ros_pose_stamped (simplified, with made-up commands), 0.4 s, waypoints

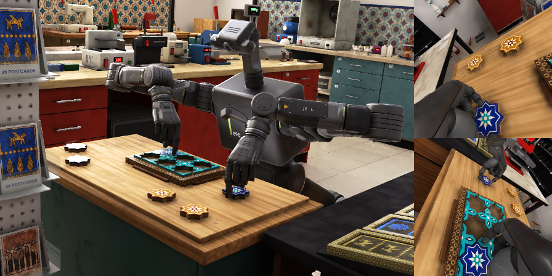R 462 -20 54, 0 0 -100, 38 92 0, 42, tips 14 7 125, 15 85 125, 6 44 66, -10 43 58, -22 41 52. L 509 294 30, 0 0 -100, -96 -29 0, 32, tips 15 -15 124, 15 -81 126, 6 -43 73, -10 -40 65, -21 -39 59. Base. Camera 1459 1096 489, -69 -67 -26, -71 70 7
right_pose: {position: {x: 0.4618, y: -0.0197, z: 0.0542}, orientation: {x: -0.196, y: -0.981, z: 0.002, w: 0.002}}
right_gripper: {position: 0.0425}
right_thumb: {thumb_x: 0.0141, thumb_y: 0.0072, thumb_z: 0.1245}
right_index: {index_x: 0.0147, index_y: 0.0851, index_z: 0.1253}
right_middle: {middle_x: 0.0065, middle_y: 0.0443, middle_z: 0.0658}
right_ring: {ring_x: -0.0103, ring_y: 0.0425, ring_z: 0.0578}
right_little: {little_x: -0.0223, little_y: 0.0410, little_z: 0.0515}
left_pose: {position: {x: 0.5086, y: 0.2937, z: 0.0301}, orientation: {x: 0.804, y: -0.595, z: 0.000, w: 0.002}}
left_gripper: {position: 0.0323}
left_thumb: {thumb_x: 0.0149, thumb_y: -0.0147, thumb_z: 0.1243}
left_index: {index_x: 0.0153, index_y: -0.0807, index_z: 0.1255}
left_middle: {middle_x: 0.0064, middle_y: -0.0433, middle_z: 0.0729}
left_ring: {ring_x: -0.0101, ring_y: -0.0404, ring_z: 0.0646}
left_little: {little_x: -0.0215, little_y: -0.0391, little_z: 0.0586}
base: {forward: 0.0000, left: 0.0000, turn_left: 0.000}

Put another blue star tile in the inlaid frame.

right_pose: {position: {x: 0.4748, y: -0.0366, z: 0.0789}, orientation: {x: -0.235, y: -0.972, z: -0.002, w: 0.000}}
right_gripper: {position: 0.0430}
right_thumb: {thumb_x: 0.0142, thumb_y: 0.0064, thumb_z: 0.1245}
right_index: {index_x: 0.0147, index_y: 0.0857, index_z: 0.1252}
right_middle: {middle_x: 0.0065, middle_y: 0.0436, middle_z: 0.0733}
right_ring: {ring_x: -0.0103, ring_y: 0.0405, ring_z: 0.0646}
right_little: {little_x: -0.0212, little_y: 0.0394, little_z: 0.0577}
left_pose: {position: {x: 0.5056, y: 0.2850, z: 0.0620}, orientation: {x: 0.805, y: -0.593, z: 0.000, w: 0.002}}
left_gripper: {position: 0.0166}
left_thumb: {thumb_x: 0.0160, thumb_y: -0.0320, thumb_z: 0.1222}
left_index: {index_x: 0.0163, index_y: -0.0633, index_z: 0.1234}
left_middle: {middle_x: 0.0064, middle_y: -0.0433, middle_z: 0.0687}
left_ring: {ring_x: -0.0101, ring_y: -0.0402, ring_z: 0.0605}
left_little: {little_x: -0.0206, little_y: -0.0397, little_z: 0.0547}
base: {forward: -0.0001, left: 0.0000, turn_left: 0.000}
